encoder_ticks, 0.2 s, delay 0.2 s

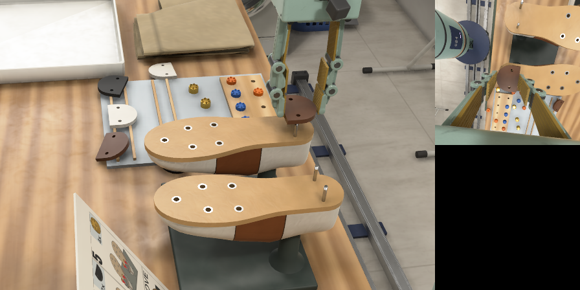R joints 13 4 130 0 46 -103, 475 -104 1085, 0 0 -100, 100 0 0, 56. Torso joints 45. Base. Camera 818 810 1737, -17 -77 -62, -98 18 5
2198,2091,3529,2048,2572,875,56,45,0,0,2048

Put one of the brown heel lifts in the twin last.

2198,2097,3537,2048,2558,875,46,45,0,0,2048
